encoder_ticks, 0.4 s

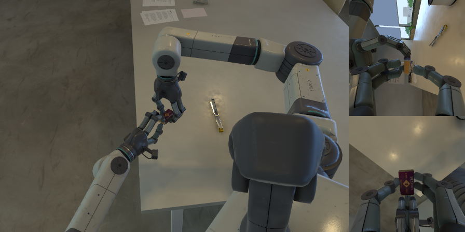R joints 95 71 -78 106 -90 97 35, 500 -330 206, 0 0 -100, -100 0 0, 26, tips 0 -23 146, 12 21 146, -12 21 146. L joints 61 10 -71 95 106 -19 -53, 501 -300 198, 0 -100 0, 0 0 -100, 21, tips 0 20 130, 12 -19 130, -12 -18 131. Torso joints 199. Camera 90 169 905, 41 -53 -74, -79 -61 1
3129,2852,1157,3254,1022,3148,2448,26,0,-23,146,12,21,146,-12,21,146,2739,2157,1237,3129,3254,1831,1440,21,0,20,130,12,-19,130,-12,-18,131,199

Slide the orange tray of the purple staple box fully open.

3129,2852,1157,3254,1022,3148,2448,12,0,-16,144,12,16,145,-12,17,145,2738,2157,1238,3129,3254,1830,1439,13,0,15,130,12,-14,130,-12,-13,131,199
